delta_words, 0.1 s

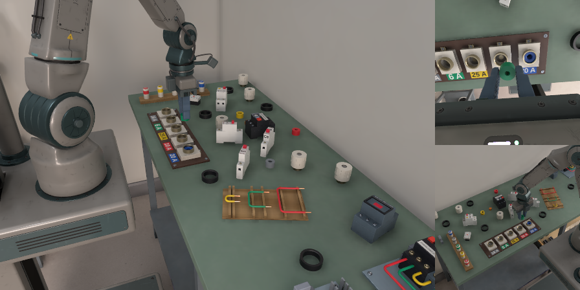R -98 458 936, 0 100 -1, 35 -1 -94, 25. Base. Camera 1378, 0 52 85, 100 0 0

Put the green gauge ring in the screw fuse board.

R left 24 away 52 tipaway 0 close 25 B500500500
